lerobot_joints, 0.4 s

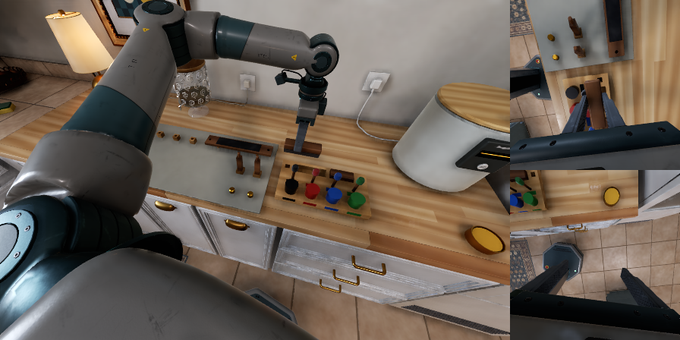R joints 158 78 -130 129 -63 103 -130, 370 -426 1226, 0 0 -100, 0 -100 0, 128. L joints 104 33 -102 103 -79 84 -6, 592 143 1090, -1 0 -100, 97 26 -1, 35. Torso joints 782. Base. Head 30 50. Camera 122 37 1503, 56 32 -77, 50 -87 0
{"right_j1.pos": 158.1, "right_j2.pos": 77.7, "right_j3.pos": -130.4, "right_j4.pos": 129.1, "right_j5.pos": -63.4, "right_j6.pos": 102.9, "right_j7.pos": -130.4, "right_grip.pos": 100, "left_j1.pos": 104.3, "left_j2.pos": 32.7, "left_j3.pos": -102.0, "left_j4.pos": 103.3, "left_j5.pos": -79.0, "left_j6.pos": 83.5, "left_j7.pos": -6.5, "left_grip.pos": 27, "t1.pos": 781.9, "forward.pos": 0.0, "left.pos": 0.0, "turn_left.pos": 0.0, "pan.pos": 30.0, "tilt.pos": 49.9}

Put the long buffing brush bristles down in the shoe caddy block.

{"right_j1.pos": 158.2, "right_j2.pos": 77.6, "right_j3.pos": -130.3, "right_j4.pos": 129.2, "right_j5.pos": -63.3, "right_j6.pos": 102.9, "right_j7.pos": -130.3, "right_grip.pos": 100, "left_j1.pos": 101.3, "left_j2.pos": 25.7, "left_j3.pos": -101.8, "left_j4.pos": 95.0, "left_j5.pos": -80.6, "left_j6.pos": 82.1, "left_j7.pos": -7.6, "left_grip.pos": 0, "t1.pos": 782.0, "forward.pos": 0.0, "left.pos": 0.0, "turn_left.pos": 0.0, "pan.pos": 29.9, "tilt.pos": 49.9}
